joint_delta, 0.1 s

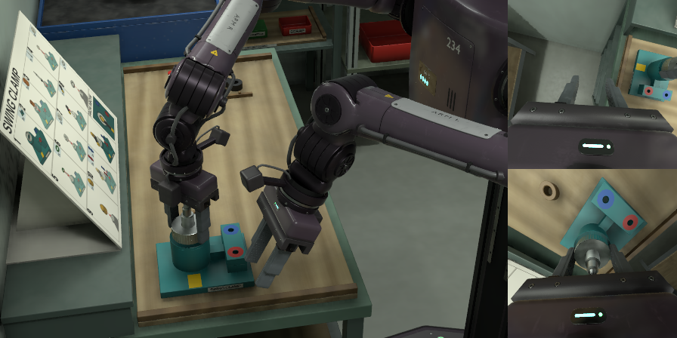R joints 106 3 -117 62 -74 26 118, 584 -32 100, 0 0 -100, -52 86 0, 58. L joints 114 52 -104 115 -74 -9 -31, 538 196 188, 47 -3 -88, -6 -100 0, 46. Torso joints 727. Base. Camera 832 1047 1010, -26 -77 -58, -94 35 -3

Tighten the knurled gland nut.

R508498483505515518708494
